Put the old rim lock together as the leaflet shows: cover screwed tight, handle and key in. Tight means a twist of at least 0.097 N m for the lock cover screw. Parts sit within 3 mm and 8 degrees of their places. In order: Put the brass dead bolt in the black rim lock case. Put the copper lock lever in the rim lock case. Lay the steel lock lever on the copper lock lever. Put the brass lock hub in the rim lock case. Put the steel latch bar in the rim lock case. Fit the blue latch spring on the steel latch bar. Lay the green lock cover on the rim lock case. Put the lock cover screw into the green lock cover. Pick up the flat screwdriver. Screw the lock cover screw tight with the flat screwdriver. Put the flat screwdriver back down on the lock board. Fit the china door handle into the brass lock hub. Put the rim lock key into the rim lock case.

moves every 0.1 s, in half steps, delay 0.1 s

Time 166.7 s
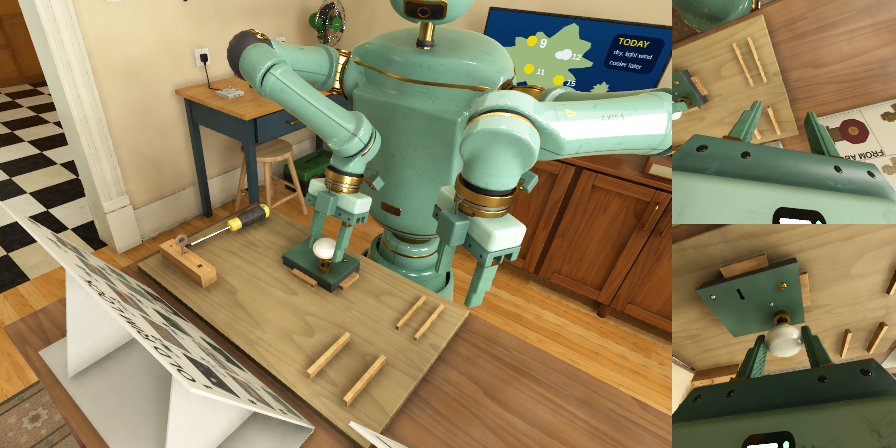C534 R500619401480595477578501437048e457546457 L546595354499600500536500407060e613540371

hold
hold
R498508496
R498516496
R501518497
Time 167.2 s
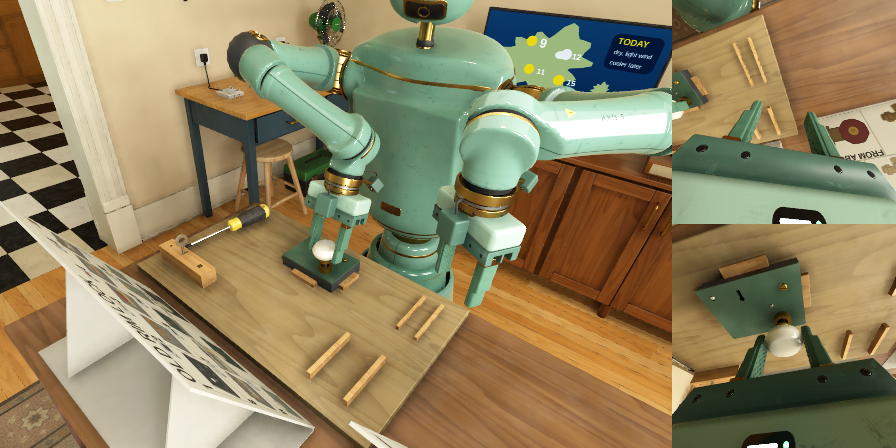C534 R500621401481595477578501437048e457547457 L546595354499600500536500407060e613540371

R501516497
hold
R498506496
R498504496
hold
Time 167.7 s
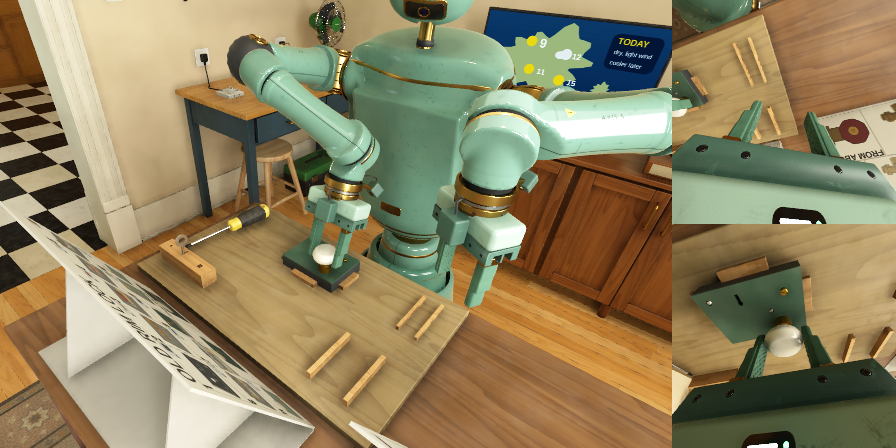C534 R500623401481595477578501437048e457548456 L546595354499600500536500407060e613540371

R498504496500500500512
hold
hold
R500502496
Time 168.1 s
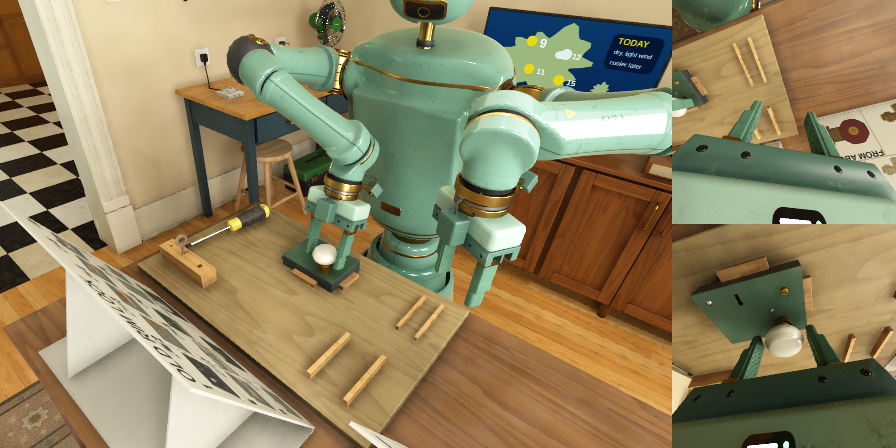C534 R500623401481595477578501437060e457548456 L546595354499600500536500407060e613540371

hold
hold
hold
R499490498
R499476498
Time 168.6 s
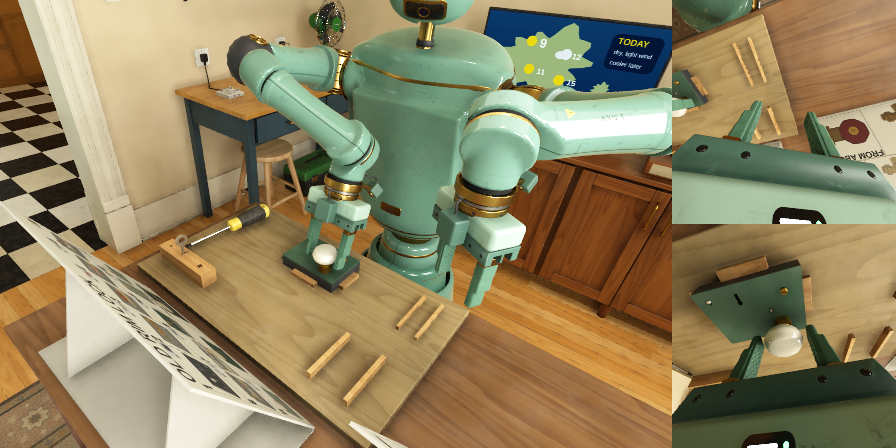C534 R500622401480595477578501437060e457548456 L546595354499600500536500407060e613540371

R498460496500502500500
R494448497501510497497
R472456499496534488500
R451472501492560481500
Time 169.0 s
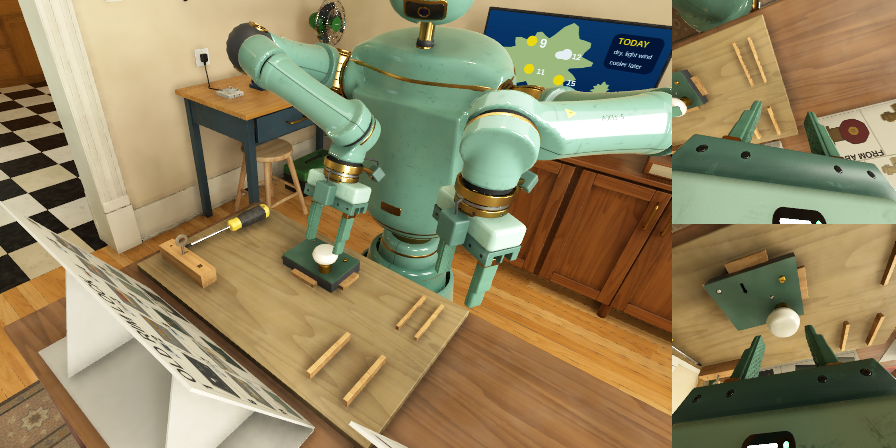C534 R499613401481596478573499432057e457543458 L546595354499600500536500407060e613540371

R440490503493572479500
R439498501493576479496
R439502501494576480500e460508535
R437502502494576480500
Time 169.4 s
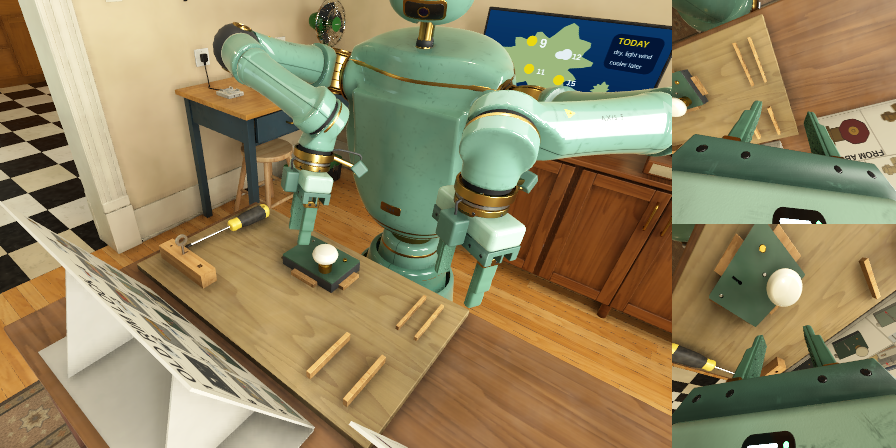C534 R486610402484597482526486405053e449544464 L546595354499600500536500407060e613540371

R437504502494576480500
R438504504495576482496
R439502501496576484500
R437502502497578486497
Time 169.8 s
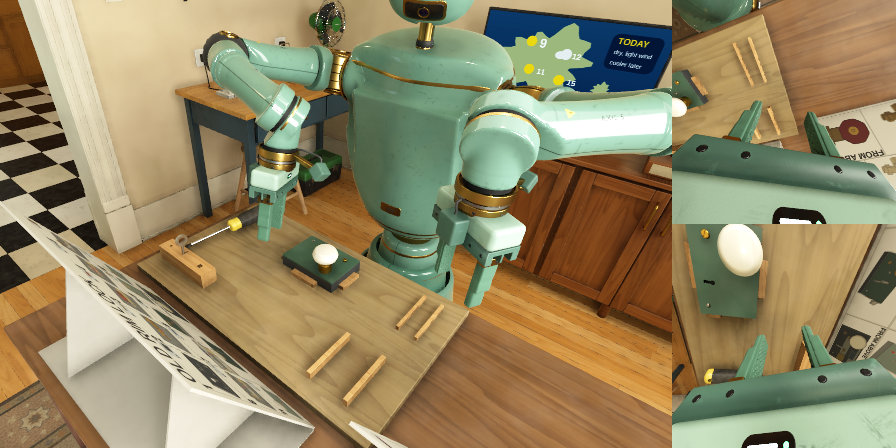C534 R473610404488598486468482407049e442549470 L546595354499600500536500407060e613541371

R437504502497578486500
R437502502497578486500
R439502501498578488500
R439504501501576488496
